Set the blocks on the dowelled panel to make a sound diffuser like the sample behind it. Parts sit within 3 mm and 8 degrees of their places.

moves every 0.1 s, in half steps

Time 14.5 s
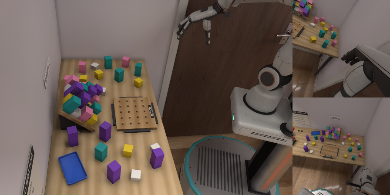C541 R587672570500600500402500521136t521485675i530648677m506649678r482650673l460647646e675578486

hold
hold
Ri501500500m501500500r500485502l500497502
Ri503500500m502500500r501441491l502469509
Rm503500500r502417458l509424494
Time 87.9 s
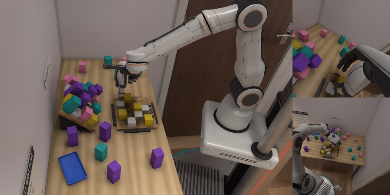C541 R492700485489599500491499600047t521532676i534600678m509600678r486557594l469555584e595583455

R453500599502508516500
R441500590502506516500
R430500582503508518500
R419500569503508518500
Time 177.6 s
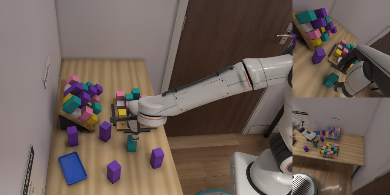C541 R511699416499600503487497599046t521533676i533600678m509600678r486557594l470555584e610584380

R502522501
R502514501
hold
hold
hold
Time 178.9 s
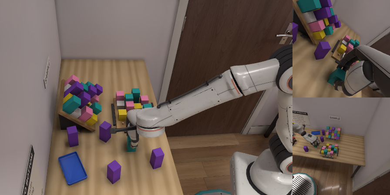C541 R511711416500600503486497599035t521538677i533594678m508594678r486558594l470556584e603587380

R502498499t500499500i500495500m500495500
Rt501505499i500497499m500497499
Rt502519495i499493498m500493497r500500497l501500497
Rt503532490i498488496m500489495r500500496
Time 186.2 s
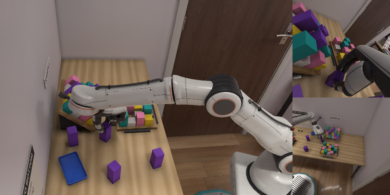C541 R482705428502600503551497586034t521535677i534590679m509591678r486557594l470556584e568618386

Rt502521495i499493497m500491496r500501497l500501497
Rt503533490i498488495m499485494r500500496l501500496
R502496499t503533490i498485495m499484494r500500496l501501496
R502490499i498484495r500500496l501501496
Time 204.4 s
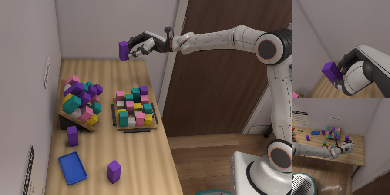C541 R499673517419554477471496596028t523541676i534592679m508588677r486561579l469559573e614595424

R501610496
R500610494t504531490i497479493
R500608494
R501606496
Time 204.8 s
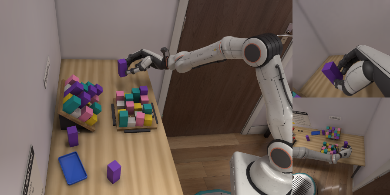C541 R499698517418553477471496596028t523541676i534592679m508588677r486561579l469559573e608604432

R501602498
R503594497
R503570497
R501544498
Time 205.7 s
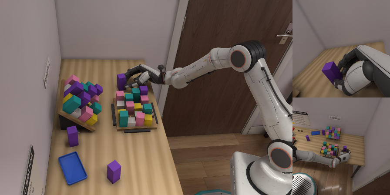C541 R499718516418553478471496596028t522541676i534592679m508588677r486561579l469559573e603615440

Rt500500499i500501500m499500500
Rt500499500m500501500
Rt500499500i500502500m500502500
Rt500499500i500502500m500503500
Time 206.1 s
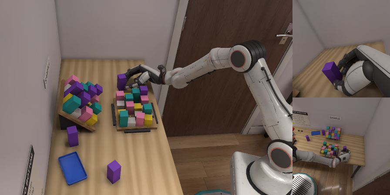C541 R499718516418553478471496596032t522539676i534594679m508589677r486561579l469559573e603615440

Rt500497500i500503500m500504500
Rt500495500i499505499m500508500r500499502l500500503
Rm501507500r500497509l501497507
Ri500502499r500498506l500498504
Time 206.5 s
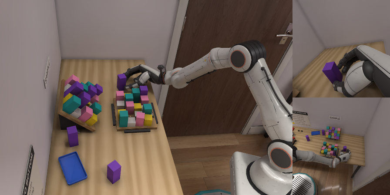C541 R499718516418553478471496596042t522534676i533599678m508597677r486559583l469558576e603615440

Rm501502501l501498506
R506494500t499499500i500501500m500502500r500497505l501499506
R511492501m500502500r500497505
R519482501m500501500r500498504
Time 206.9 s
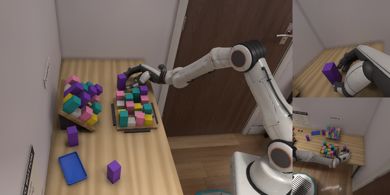C541 R500717517418553478471496596045t521533676i533600678m509600677r486556590l469556584e604615440

R524470504r500501502
R519458503r500501502
R510452499
R504434499r500501502
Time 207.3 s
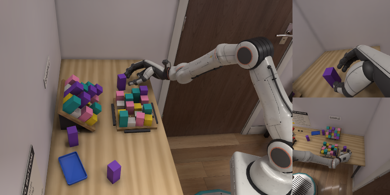C541 R503710518418553478472496596046t521533676i533600678m509600678r486556593l470556584e607610437

R502414499
R499404498
R499406496501498496500
R495418495503498489500
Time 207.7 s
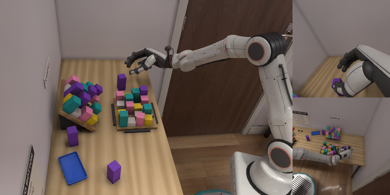C541 R503691518419554478471496596046t521533676i533600678m509600678r486557594l470556584e611601430

R493436496506498482500
R490460494509496477500
R488476495509496473500
R486486495509498471500
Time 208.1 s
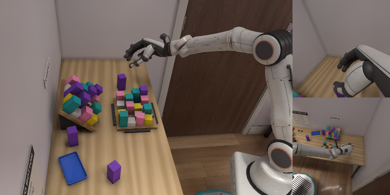C541 R502682517430568480469496595046t521533676i533600678m509600678r486557594l470556584e612596424

R488492495510498475500
R488498495509498477500
R490500494509498477500
R490500494508498475500
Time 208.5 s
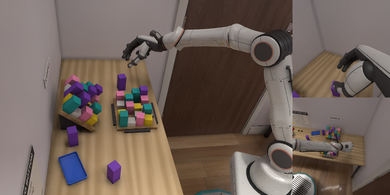C541 R499682517443581483467496594046t521533676i533600678m509600678r486557594l470556584e610596422

R490500494508498475500
R488500495510498475500
R488502495512496474500
R488500493511496472500
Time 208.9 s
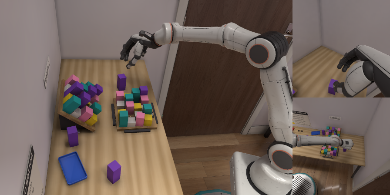C541 R497683516460591488464496593046t521533676i533600678m509600678r486557594l470556584e605598421

R486504493513496470500
R484506494514498467500
R483514492514498467500
R485522491512496468500
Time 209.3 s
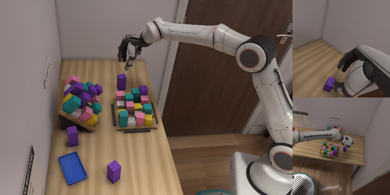C541 R495686515482598496462496592046t521533676i533600678m509600678r486557594l470556584e598602421

R488538495511496472500
R491550496509498479500
R495550495505498488500
R499536496
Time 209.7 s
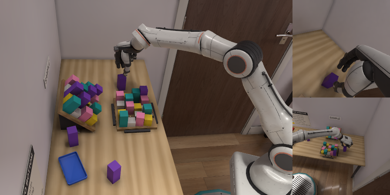C541 R493696515498600502460497591046t521533676i533600678m509600678r486557594l470556584e591608422

R501516498502500499500
R501504498
hold
R501498498
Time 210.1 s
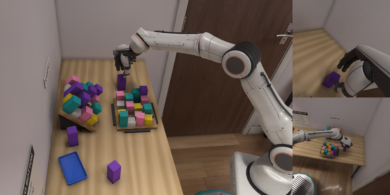C541 R493698515499600503460497591046t521533676i533600678m509600678r486557594l470556584e590609422

hold
hold
R501496498
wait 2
R501500498
R499514498500498500500
R499530496
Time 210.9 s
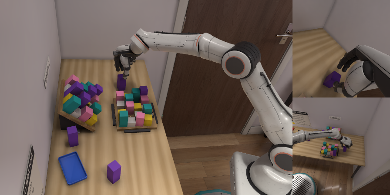C541 R493700515499600503459497591046t521533676i533600678m509600678r486557594l470556584e590609422

R499536496
R501530498t500501500i500498500m500498500
R502518499t500504500i500496500m500495500
R502508499i500496500
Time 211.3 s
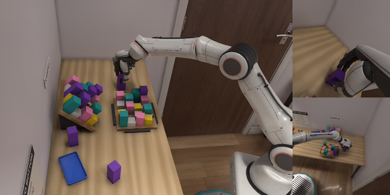C541 R493706514499600503459497591040t521536676i533597678m509597678r486557594l470556584e589611423

Ri500496500m500495500
Rt500503500i500496500m500495500
Ri500496500m500495500
Rt500498500i500495500m500499500
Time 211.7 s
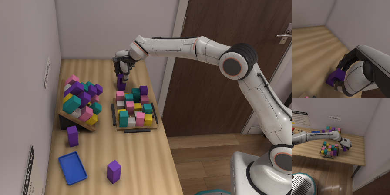C541 R493707514499600503459497591034t521537676i533593678m509592678r486557594l470556584e589611423

Ri500495500m500501500
Rt500501500i501500500m500499500
Rt501515498i499497499m500493498r500500498l501500499
R501494498t503528493i498491497m500487495r500500496l501500496
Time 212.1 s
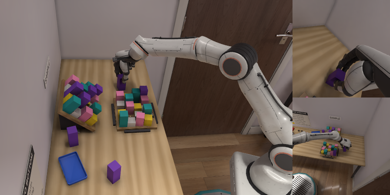C541 R493707514499600503459497591032t521538676i533591678m509591678r486557593l470556583e589611423

R501488498t503534489i498485495m499484493r500500496
R501468498t503531490i498484495r500500496l501501496
R501448498t503532490i498483495m499483494r500500496l501501497
R505426488r500500496l501501497
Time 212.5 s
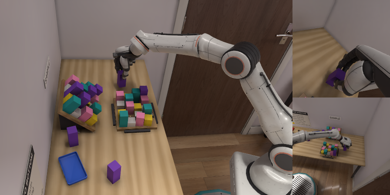C541 R493699514498600503459497591030t522540676i533591678m509590678r486557587l470557578e590609422

R508418473500502500500r499501496l500501497
R514424449500506500500m499483493r499501496l500500497
R520438427499510498500r500501496l500501497
R526456409499512498500
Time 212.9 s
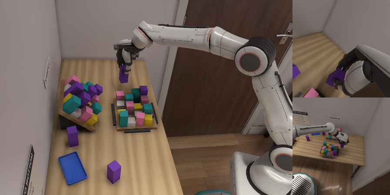C541 R496684502498600503464496593030t522539676i534591678m509590678r486558582l470558574e595600414

R527468398499512498500r500501497l500501498
R528480394498512499500
R529484395498512499500r499502498l500501499
R529486395498512499500
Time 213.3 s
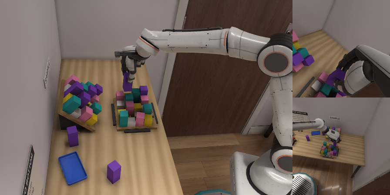C541 R502680479498600503473496596030t522539676i534591678m509590678r486559580l469559573e604590401

R529488395498512499500
R527498404497512497500t502533489r500502499
R524510415497510497500
R517522444497506497500
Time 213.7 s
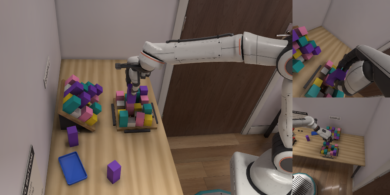C541 R507680460498600503480496598030t521539676i534590678m509590678r486561579l469560572e611584392

R509530473
R504522493498502499500
hold
R504498499
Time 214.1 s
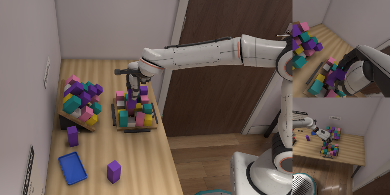C541 R507684458499600503481497598030t521539676i534590678m509590678r486561579l469560573e610585391

hold
hold
hold
R502500501
hold
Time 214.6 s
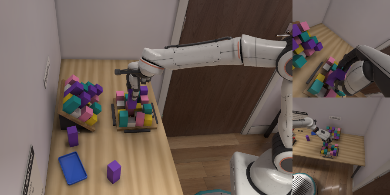C541 R507684458499600502481498598030t521539676i534590678m509590678r486561579l469560573e610585391

hold
hold
R504502499502500499500
R503506497502502499500
R503516497
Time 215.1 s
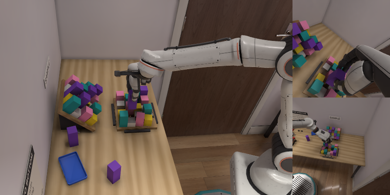C541 R508685458499600503482497598030t521539676i534590678m509590678r486561579l469560572e610585391

R502524499
R502524499
R502516499
R502514499
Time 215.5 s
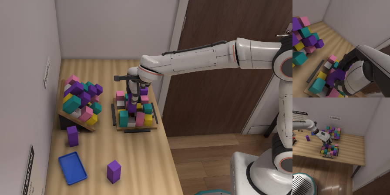C541 R508690458499600503482497598030t521539676i534590678m509590678r486561579l469560573e608586392

R502514501
R502514501
R502514499
R500516500
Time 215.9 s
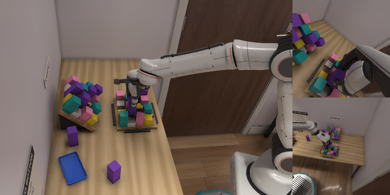C541 R508694458499600503482497598030t521539676i534590678m509590678r486561579l469560573e607586392

R498516501
R499514502
R500512500
R504512499
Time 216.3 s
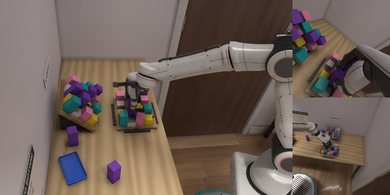C541 R507698458499600503482497598030t521539676i534590678m509590678r486561579l469560573e605587393

R505514497
R504514499
R502516499t502525493i498488496m500487495
R502516499t500509498i499496499m500496498
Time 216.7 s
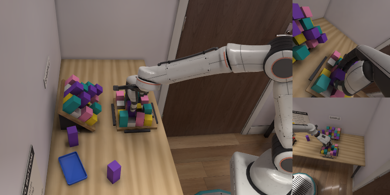C541 R507701458499600503482497598030t521539676i533591678m509590678r486561579l469560573e604588393

R502514499t500499500i500501500m500501500
R502508499t500499500i500501500
Ri500501500m500501500
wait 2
Rt500496500i500505500m500506500r500499502l500499502
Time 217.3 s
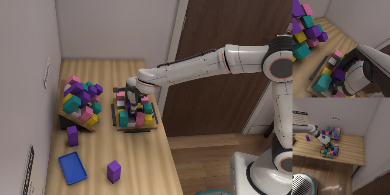C541 R507703458499600503482497598035t521537677i533593678m509593678r486561579l469560573e603588394

Ri500506500l500500504
Rr500497508l500498505
Rt500501500i500501500m500501500r500498505l501497508
R502484499t500499500i500502500m500502500r500496506
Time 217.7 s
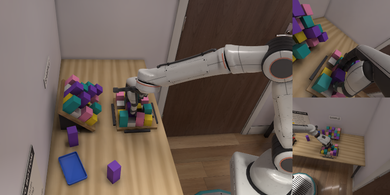C541 R507703458499600503482497598043t521534677i533598678m509599678r486558587l469556580e603588394

R502462499r500498505l501498504
R500446492500498500500l501500502
R499446480500496500500r500500503l501500502
R496458453500490500500r500501502
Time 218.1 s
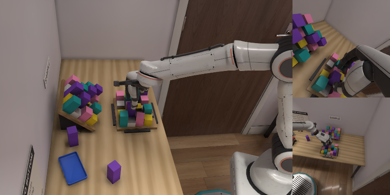C541 R507693455499600503480497598046t521533677i533600678m509600678r486556592l470556584e607586392

R490474422500482500500r500501502
R487488400500478500500
R485498392500478500500
R487504392499478498500
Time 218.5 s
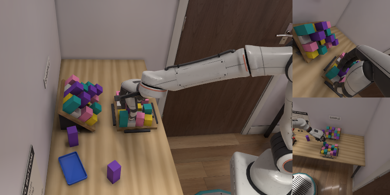C541 R504691433499600504465496593047t521533677i533600678m509600678r486557593l470556584e612583385

R486506388498476499500
R486506390496476501500
R487506392498476501500
R484506390498476501500
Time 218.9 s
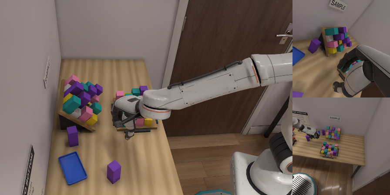C541 R500692409498600504448495586047t521533677i533600678m509600678r486557593l470556584e614582380

R484506390496476499500
R485508394496476499500
R486512398498476501500
R489518416498480501500
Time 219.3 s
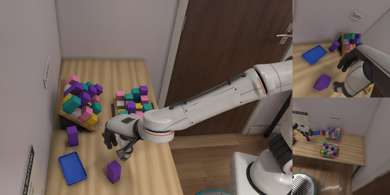C541 R497695386498600504434496575047t521533677i533600678m509600678r486557593l470556584e614582375

R494520444496488501500
R496518470496494501500
R499508490
hold
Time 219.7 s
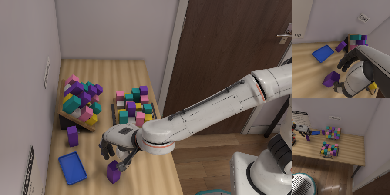C541 R496698380498600503431497572047t521533677i533600678m509600678r486557593l470556584e612583373

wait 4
R501498502
hold
hold
R502498501
hold
R502500501
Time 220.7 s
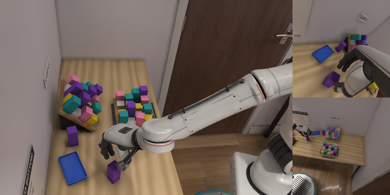C541 R495698380498600502431497573047t521533677i533600678m509600678r486557593l470556584e612583374

R500510500
R499522498
R499526498
R502522499500498500500t500503500i500497500m500496500
